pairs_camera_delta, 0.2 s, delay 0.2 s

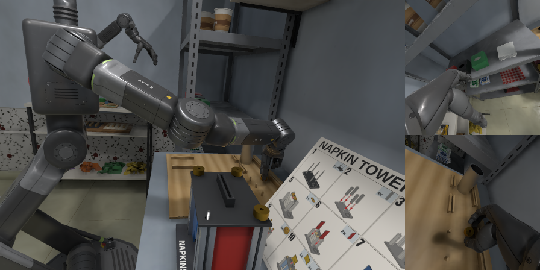R 236 150 821, -10 95 30, 29 -26 92, 33, tips 15 23 124, 24 71 125, 7 71 126, -10 40 66, -21 40 60. L -323 -411 1212, -9 95 30, -88 6 -46, 96, tips 15 12 123, 21 -106 124, 4 -106 125, -13 -107 122, -28 -104 102. Base. Camera 399, 9 -95 -30

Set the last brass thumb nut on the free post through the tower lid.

R: position x=-1 y=+10 z=+3 rotation rx=+0.2 ry=-0.2 rz=-0.4 grip=-15 thumb thumb_x=+0 thumb_y=+7 thumb_z=+0 index index_x=+0 index_y=-8 index_z=+0 middle middle_x=+0 middle_y=-10 middle_z=+0 ring ring_x=+0 ring_y=+0 ring_z=+0 little little_x=-1 little_y=+0 little_z=-1 | L: position x=+0 y=+0 z=+0 rotation rx=+0.1 ry=+0.0 rz=+0.0 | base forward=+0 left=+0 turn_left=+0.0
